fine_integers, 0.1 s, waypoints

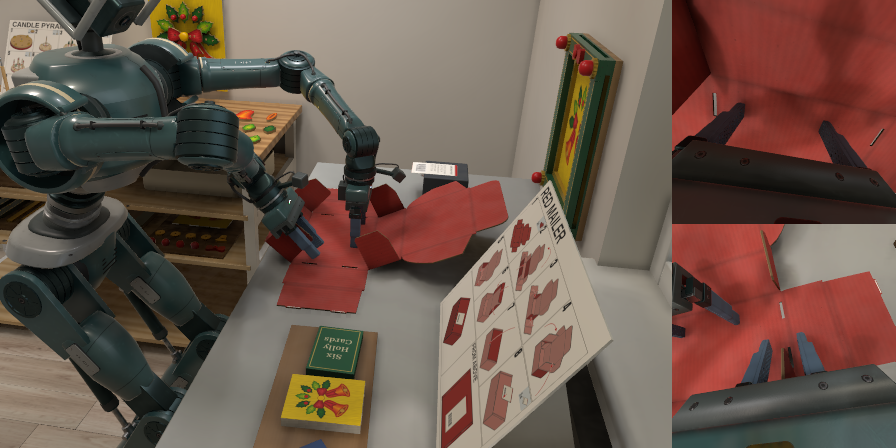R 454 -12 822, 65 3 -76, 2 -100 -1, 36. L 524 129 795, 1 0 -100, 2 -100 0, 104. Base. Camera 667 -1045 1408, -15 88 -45, 99 17 2
45399,-1237,82218,-29265,-282,-10848,3577,52412,12928,79484,-31412,-359,-130,10427,0,0,0

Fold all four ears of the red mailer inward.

47297,-1370,81335,-29510,-262,-10121,3577,52269,12855,78085,-31402,-233,-30,10433,36,-36,-5
